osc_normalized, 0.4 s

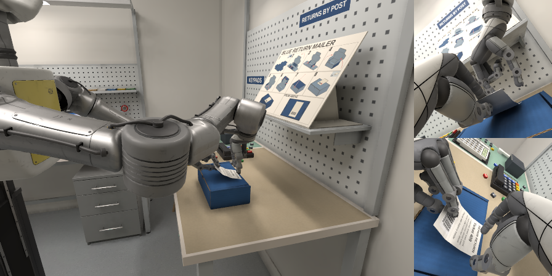R 705 -45 117, -1 0 -100, 17 98 0, 25, tips 14 22 134, 16 79 135, 7 47 80, -11 43 71. L 638 -12 115, 79 1 -61, -61 -10 -79, 0, tips 18 -44 133, 20 -54 134, 7 -49 68, -11 -46 60. Base. Camera 455 -704 425, 21 94 -28, 98 -22 -2

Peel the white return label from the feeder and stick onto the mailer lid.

[0.012, 0.133, -0.213, 0.000, 0.000, 0.000, 0.52, 0.000, 0.000, 0.000, 0.000, 0.000, 0.000, 0.000, 0.000, 0.000, 0.000, 0.000, 0.000, -0.028, 0.007, -0.085, -0.006, -0.063, 0.001, 1.00, 0.000, 0.000, 0.000, 0.000, 0.000, 0.000, 0.000, 0.000, 0.000, 0.000, 0.000, 0.000, 0.000, 0.000, 0.000]
